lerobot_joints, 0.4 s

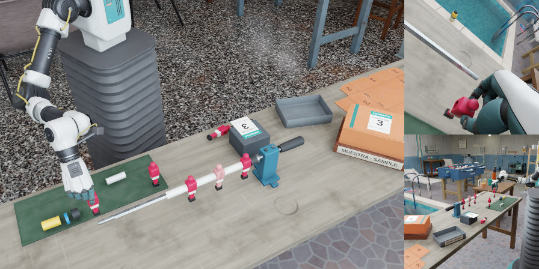R joints 12 46 93 33 -73 25, 477 -516 141, -6 2 -100, 92 -38 -6, 11, tips 15 30 124, 16 67 125, 6 45 63, -10 42 56, -22 42 51. Torso joints 387. Base. Camera 1232 -856 1060, -49 56 -67, 77 64 -2
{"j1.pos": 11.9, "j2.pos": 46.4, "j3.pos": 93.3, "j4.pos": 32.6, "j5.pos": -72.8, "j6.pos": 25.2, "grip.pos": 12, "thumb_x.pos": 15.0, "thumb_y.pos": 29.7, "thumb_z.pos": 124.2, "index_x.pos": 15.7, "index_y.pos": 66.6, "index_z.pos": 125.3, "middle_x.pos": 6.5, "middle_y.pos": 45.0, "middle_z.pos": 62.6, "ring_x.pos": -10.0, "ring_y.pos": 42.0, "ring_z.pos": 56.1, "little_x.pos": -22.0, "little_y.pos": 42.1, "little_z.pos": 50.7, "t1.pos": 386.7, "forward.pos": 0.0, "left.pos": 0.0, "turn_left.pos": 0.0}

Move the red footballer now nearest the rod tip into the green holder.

{"j1.pos": 13.7, "j2.pos": 30.1, "j3.pos": 104.2, "j4.pos": 16.5, "j5.pos": -85.4, "j6.pos": 27.2, "grip.pos": 0, "thumb_x.pos": 16.0, "thumb_y.pos": 42.8, "thumb_z.pos": 120.1, "index_x.pos": 17.3, "index_y.pos": 53.3, "index_z.pos": 121.8, "middle_x.pos": 6.5, "middle_y.pos": 45.0, "middle_z.pos": 62.5, "ring_x.pos": -10.5, "ring_y.pos": 41.5, "ring_z.pos": 56.7, "little_x.pos": -21.6, "little_y.pos": 42.1, "little_z.pos": 50.5, "t1.pos": 386.6, "forward.pos": 0.1, "left.pos": 0.0, "turn_left.pos": 0.0}
